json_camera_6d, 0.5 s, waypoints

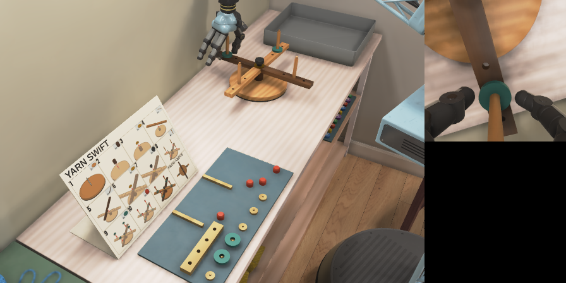R 60 -361 1793, 0 76 64, -79 39 -47, 52, tips 0 -39 175, 30 116 164, 0 37 178, -30 112 167. Base. Camera 1006, -1 -76 -65
{"arm": {"position": [0.060, -0.361, 1.793], "rotation": [0.610, 0.510, -0.606, -0.792, 0.394, -0.466], "gripper": 0.052, "thumb": [0.000, -0.039, 0.175], "index": [0.030, 0.116, 0.164], "middle": [0.000, 0.037, 0.178], "ring": [-0.030, 0.112, 0.167]}, "base": [0.000, 0.000, 0.000]}

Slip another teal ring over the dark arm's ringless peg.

{"arm": {"position": [0.060, -0.449, 1.701], "rotation": [0.610, 0.510, -0.607, -0.792, 0.394, -0.466], "gripper": 0.054, "thumb": [0.000, -0.039, 0.175], "index": [0.030, 0.125, 0.156], "middle": [0.000, 0.037, 0.178], "ring": [-0.030, 0.125, 0.157]}, "base": [0.000, 0.000, 0.000]}
